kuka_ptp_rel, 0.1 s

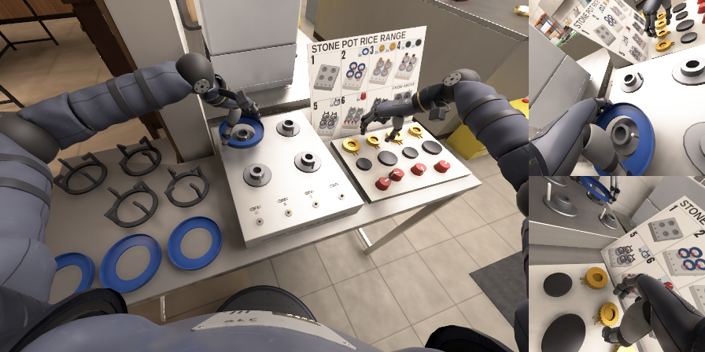R joints 71 43 -64 54 103 -71 -61, 656 -313 54, 0 0 -100, 45 89 0, 60, tips 15 10 124, 24 85 126, 6 85 125, -10 40 66, -21 39 60. L joints 80 42 -79 101 69 -66 29, 574 112 111, -7 1 -100, -85 53 6, 96, tips 15 25 117, 21 -116 118, 4 -116 120, -12 -110 121, -28 -105 102. Torso joints 645. Base. Camera 122 7 526, 58 5 -82, 9 -100 0

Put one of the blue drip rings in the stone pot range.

R: PTP_REL {A1 -0.02, A2 0.06, A3 0.01, A4 0.10, A5 0.01, A6 0.01, A7 0.04}
R: GRIP(59.8)
L: PTP_REL {A1 0.21, A2 -0.30, A3 -0.15, A4 -0.26, A5 -0.11, A6 -0.42, A7 -0.06}
